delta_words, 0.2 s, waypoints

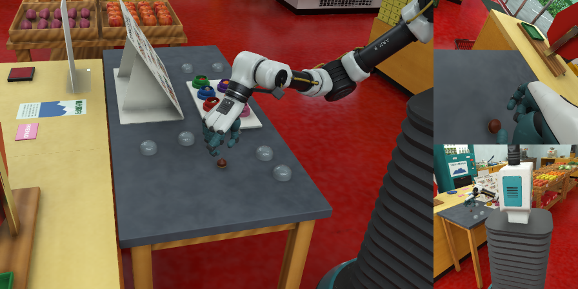R 47 596 882, 0 100 0, -66 0 -75, 20, tips 17 22 106, 17 72 108, 6 43 74, -10 40 66, -21 39 60. Base. Camera 1463, 3 55 84, 100 -5 0

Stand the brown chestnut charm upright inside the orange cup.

R down 5 away 1 ccw 5 open 1t500500500i500500500m500500501r500500500l500500500
